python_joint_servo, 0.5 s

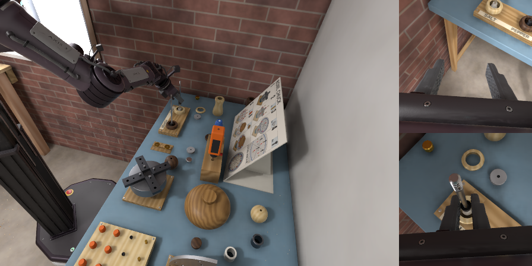R joints 40 12 -73 65 -11 -51 78, 607 7 95, 61 5 -79, 9 -100 0, 15. L joints -39 32 -28 126 23 -32 12, 354 148 158, 73 -15 -67, -20 -98 0, 60. Torso joints 946. Base. Camera 267 -805 680, 37 64 -67, 90 -44 8
right.servo_j([0.706, 0.212, -1.276, 1.138, -0.187, -0.889, 1.361])
right.gripper.move(0.015)
left.servo_j([-0.678, 0.566, -0.492, 2.198, 0.395, -0.563, 0.207])
left.gripper.move(0.060)
torso.move(0.946)
base.move(0.000, 0.000, 0.000)

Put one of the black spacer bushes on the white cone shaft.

right.servo_j([0.698, 0.172, -1.318, 1.032, -0.130, -0.817, 1.349])
right.gripper.move(0.009)
left.servo_j([-0.678, 0.567, -0.491, 2.199, 0.395, -0.564, 0.207])
